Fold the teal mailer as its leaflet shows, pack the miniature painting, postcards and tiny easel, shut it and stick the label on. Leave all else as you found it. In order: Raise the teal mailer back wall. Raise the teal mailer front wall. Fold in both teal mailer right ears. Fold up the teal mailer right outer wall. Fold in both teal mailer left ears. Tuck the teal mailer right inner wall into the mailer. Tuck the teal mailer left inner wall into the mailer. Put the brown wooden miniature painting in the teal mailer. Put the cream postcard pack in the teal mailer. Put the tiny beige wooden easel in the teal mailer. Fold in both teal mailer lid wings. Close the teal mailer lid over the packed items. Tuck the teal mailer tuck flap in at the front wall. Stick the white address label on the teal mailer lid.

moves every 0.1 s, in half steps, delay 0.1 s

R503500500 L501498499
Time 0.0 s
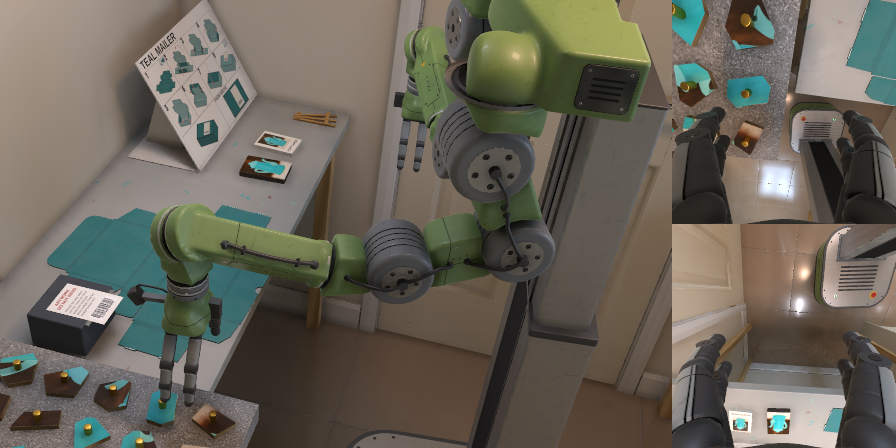C537 R559748651500600500484500401126t518426647i518574647m482574647r482426647e572704577 L457740473500600500516500599126t518574647i518426647m482426647r482574647e533691479

R495498514505492497500 L493490499496502504500
R482496538514480494500 L477478501489504509500
R467494564523466489500t500503501i500496501m500496501r500504501 L458464505478506518500
R453494589530456484500t500508503i500489504m500489504r500511504 L441456509469510526500
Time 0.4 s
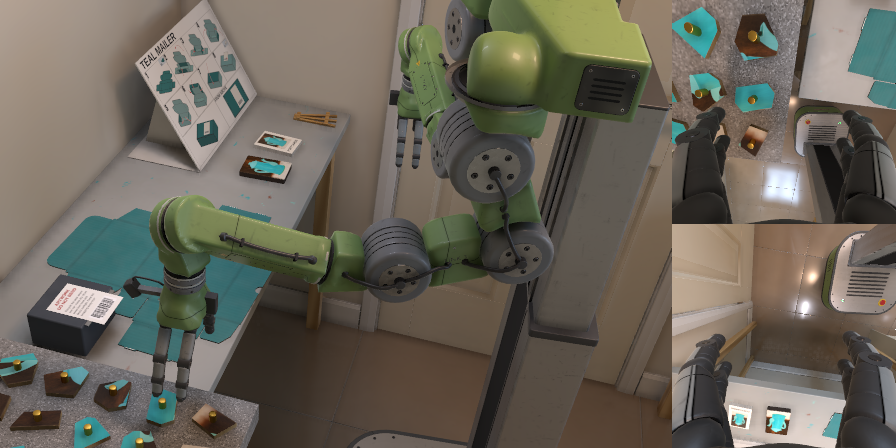C537 R557747657503600507495507400126t518426647i518574647m482574647r482426647e571704579 L453737472495600494518506598126t518574647i518426647m482426647r482574647e532690480

R439492601534450482500t500502501i500498501m500498501r500502501 L435458509463512529500
R431490602537448479500t500507502i500489503m500489503r500510503 L437468511461514529500
R429490592540450479500t500498498i500503498m500503498r500497498 L441480515461516529500
R427488582543448479500t500503500i500495501m500495501r500506501 L446490516461516529500
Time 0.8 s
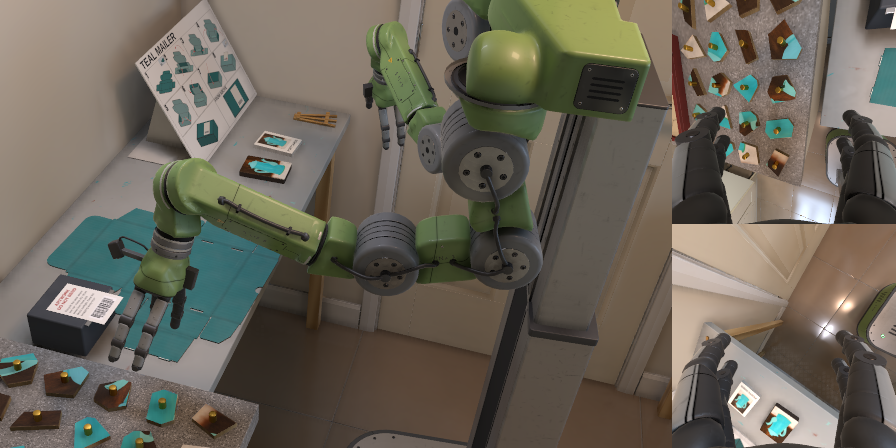C537 R541746681511592537538531413115t518433649i518564650m482564650r482435650e566708590 L437729475471589466523541588126t518574647i518426647m482426647r482574647e529693485

R426488571543448479500t500512501i500482502m500482502r500519502 L450492517459516531500
R426488560546450479500t500501499i500501499m500501499r500499499 L451492518461518532500
R425488548546450479500t500504500i500496500m500496500r500503500 L453492523464520532500
R424488537546450479500t500493498i500512496m500512496r500488496 L458494527465522533500
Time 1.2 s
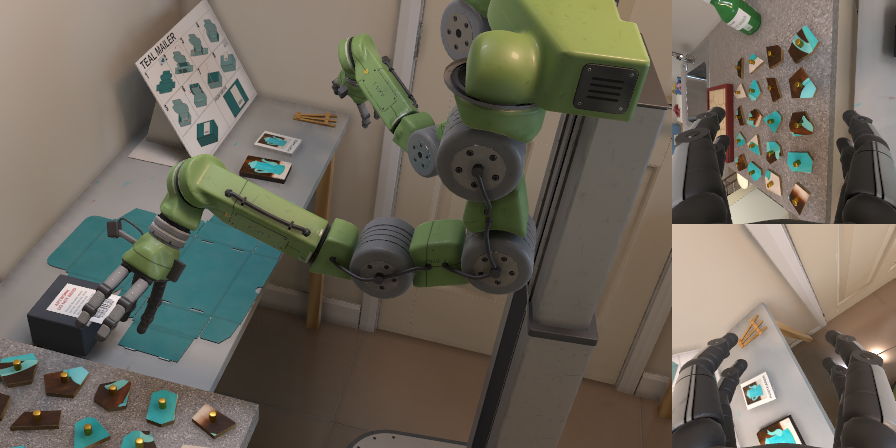C537 R525743696505574567572544446107t518437648i518560650m482560650r482440650e564712591 L425726479447567448520569569126t518574647i518426647m482426647r482574647e530698489

R422488527547450477500 L459496531467524535500
R422488519548452479500i500506497m500506497r500494497 L464500532468526533500
R421484510548452479500t500499499 L468502533469528532500
R419482503548452479500t500501499r500500499 L471506533471530530500
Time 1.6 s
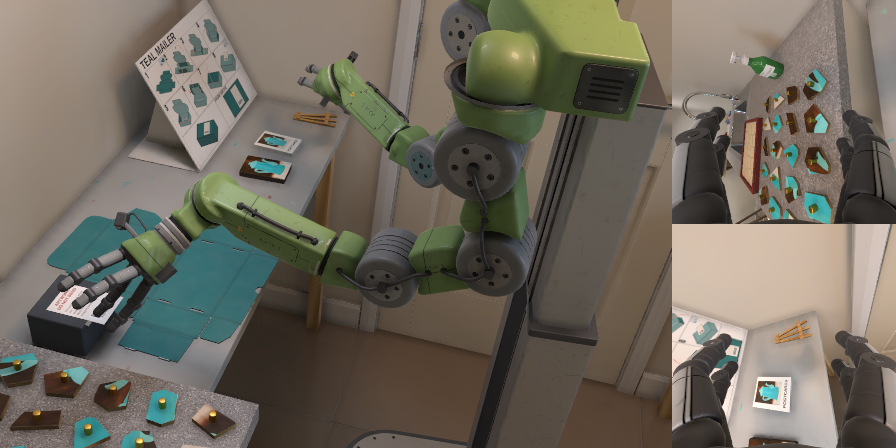C537 R509741702491551585590542485117t518433647i518566647m482566647r482434647e564715589 L416725485427543446513586550126t518574647i518426647m482426647r482574647e533703490

R417482493547452477500 L473512530472534529500
R418482486547452477500t500501500i500499500m500499500r500501500 L476516527472538526500
R419480479548452479500t500501500 L480520525472540523500
R420478472547450477500r500501500 L483522522473542519500
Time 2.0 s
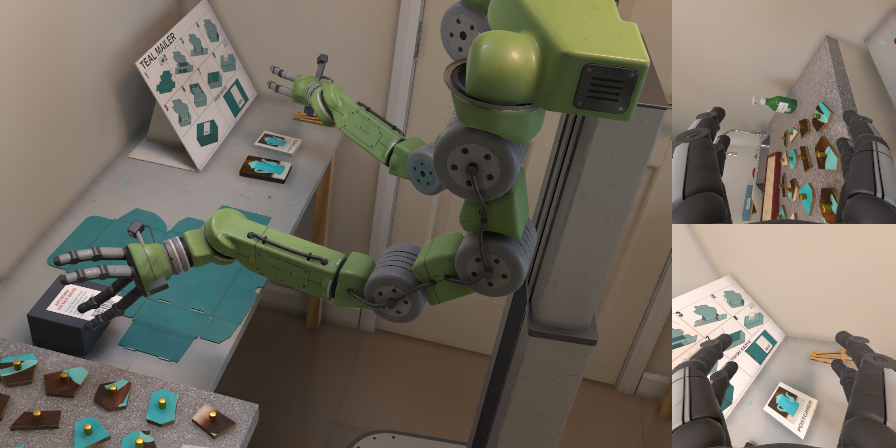C537 R490736701466524591593523529115t518434647i518566647m482566647r482434646e564718587 L409726493409516461505596528126t518574647i518426647m482426647r482574647e537710489

R424480462545450476500t500503501i500496501m500496501r500505501 L484524524475544513500
R429480453547452477500t500507501i500489502m500489502r500512502 L485520526475546510500
R432484445547450477500t500501501i500497501m500497501r500503501 L485518529476546506500
R435488437547450477500t500506500i500491501m500491501r500509501 L488518532476548500500
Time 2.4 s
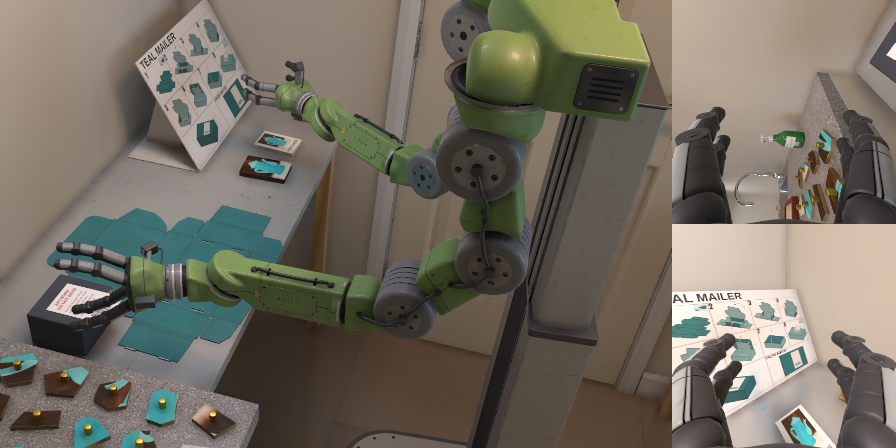C537 R473731692437503578577491563104t518439647i518559648m482559648r482441648e564720587 L405730500400502491501600508126t518574647i518426647m482426647r482574647e541715486

R445492430547450477500t500498499i500504499m500504499r500496499 L491514532477548496500
R453492423547450477500t500501500i500497500m500497500r500504500 L493512529478546494500
R460498419547452480500t500498500i500504499m500504499r500495499 L497508527477546496500
R465500413549452482500i500503499m500503499r500497499 L504508525477548496500
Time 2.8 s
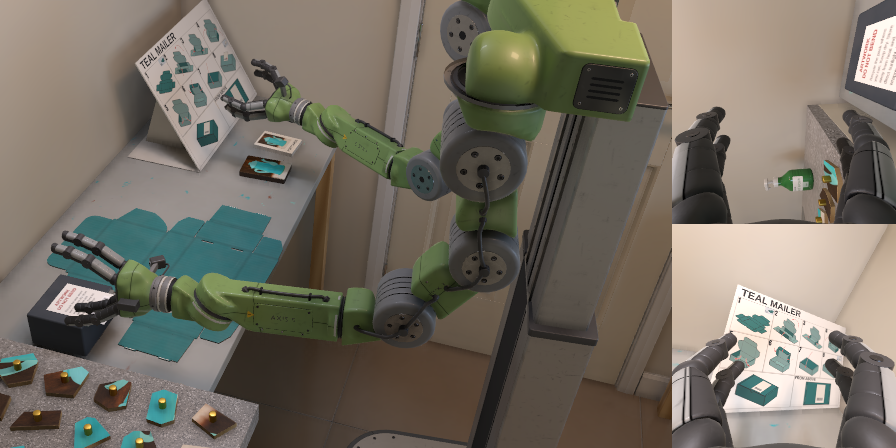C537 R460729676414494550547456576103t518439647i518558648m482558648r482443648e564721587 L403733509403506524504599490126t518574647i518426647m482426647r482574647e540718484

R469502411549450482500t500500499i500502499m500502499r500497499 L510506522477548493500
R475506411549450482500t500501499i500502499m500502499 L515502519477546493500
R481508410549450482500t500504499i500498500m500498500r500503500 L519502517475546492500
R484508413550450483500t500502500i500500499m500500499r500501500e494500510 L522504514474544490500e460474488
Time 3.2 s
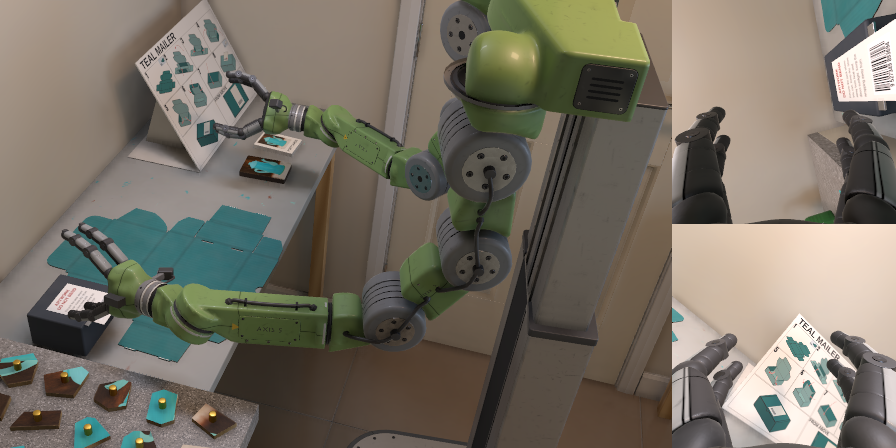C537 R452731656401495514513426566105t518440647i518561647m482561647r482440647e564722588 L405735515417517554501596472126t518574647i518426647m482426647r482574647e535718482

R488508417550450483500t500503501i500497501m500497501r500503501e483492519 L523504510471542488500e458472490
R490508421547450483500t500506501i500491501m500491501r500508501e480486522 L523506507468540482500e474488493
R494510425547450483500t500501501i500496501m500496501r500504501e487492515 L524506506466536481500e456472496
R500512428547450483500t500505501i500489501m500489501r500510501e476490524 L526508504463532481500e471476496
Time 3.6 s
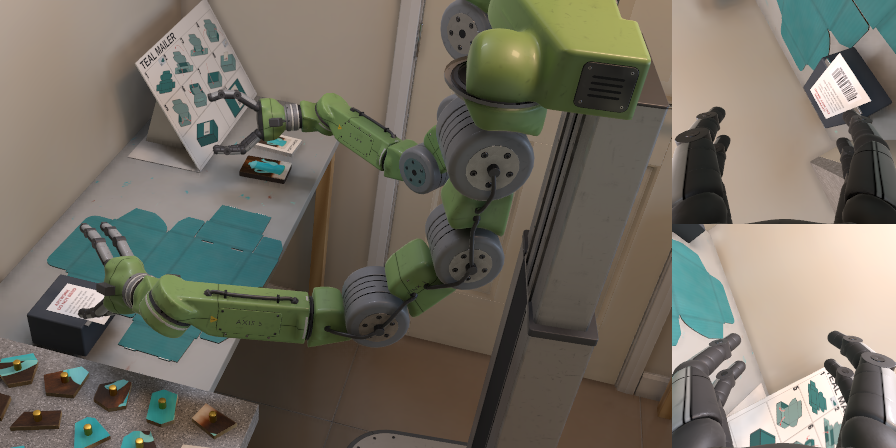C537 R449734635404511475481406530093t518446647i518554647m482554647r482446648e560721592 L411738519442542570499586448126t518574647i518426647m482426647r482574647e525712479

R503512433547450483500t500498500i500499500m500499500r500500499 L530510502462530480500
R506512436547450483500t500497499i500503499m500503499r500497499 L530516502460528478500
R508512440549450484500t500498499 L531520504458526478500
R511514446549448484500i500503499m500503499r500497499e481494512 L533522505458524478500e468460517
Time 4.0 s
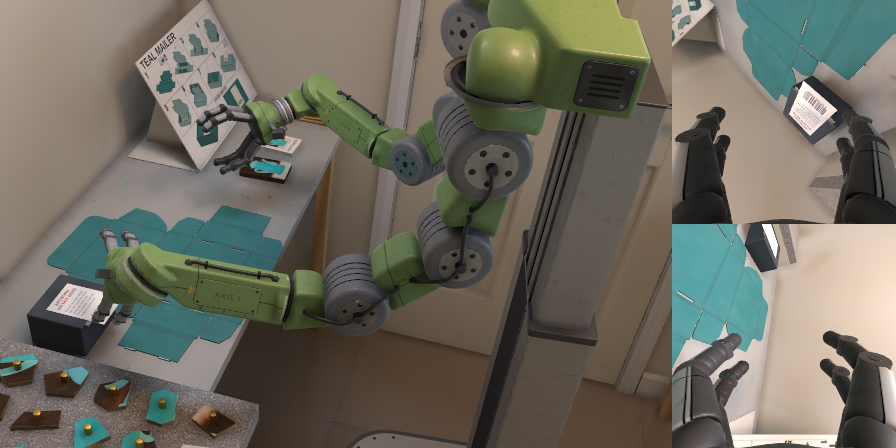C537 R450737622418532453468406492094t518444647i518553647m482553647r482447647e556718595 L417741519462566565498570428126t518574647i518426647m482426647r482574647e519709480

R514516448547448483500 L534522504456522480500
R516516452549450482500t500502500i500499500m500499500r500501500 L537522503455520481500
R516514458549450484500 L537520503456520483500
R517516459547450486500t500502500 L537520501456518483500
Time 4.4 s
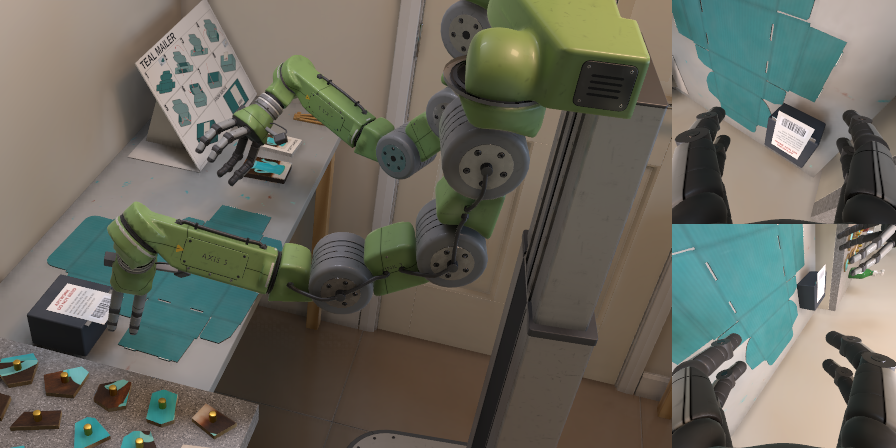C537 R453742611443560444469421447094t518445647i518555647m482555647r482445647e549716598 L425747520482588544493543410126t518574647i518426647m482426647r482574647e514702485

R518516462546450485500t500503500i500496500m500496500r500504500 L538520499454518483500
R519516466546450485500t500507500i500490500m500490500r500511500 L540520498452518484500
R517514472542456486500t500502500i500496500m500496500r500504500 L535518497458514490500
R514510478533466490500t500498500i500502500m500502500r500497500 L530514497467510492500
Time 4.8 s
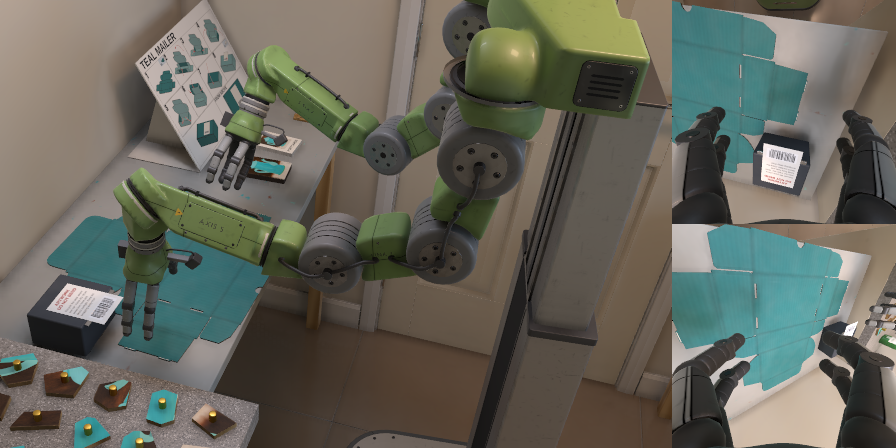C537 R458746604470583453488448416083t518450647i518549647m482549647r482452647e542713596 L434752519496599513484512402126t518574647i518426647m482426647r482574647e511698492

R510504485519478493500r500494500 L520508499478508494500
R507502493508490497500
hold
L501498499
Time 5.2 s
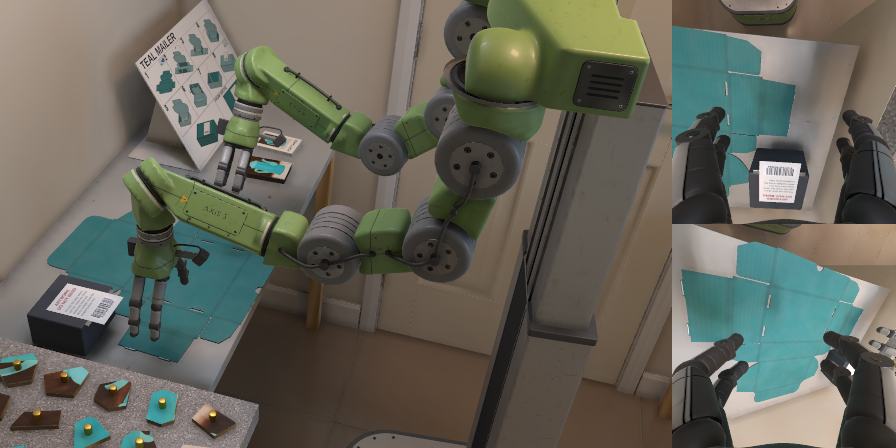C537 R460748601480590461498459409090t518447647i518553647m482553647r482447647e540712594 L437754518500600500480500402126t518574647i518426647m482426647r482574647e511697496

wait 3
R504496498 L504498498
hold
L504498498
hold
